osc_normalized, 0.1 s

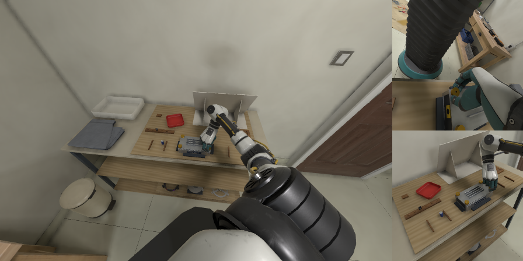R 378 -414 80, 0 1 -100, -22 98 1, 15, tips 15 32 124, 23 63 125, 6 61 125, -10 43 56, -22 41 51. Base. Head -39 45. Camera 59 -56 718, 54 -44 -72, -63 -78 0

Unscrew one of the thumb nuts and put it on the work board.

[-0.003, -0.001, 0.001, 0.000, 0.000, 0.000, 0.99, 0.000, 0.000, 0.000, 0.000, 0.000, 0.000, 0.000, 0.000, 0.000, 0.000, 0.000, 0.000, 0.000, 0.000, 0.000, 0.000, 0.000, 0.000, 0.000, 0.000]
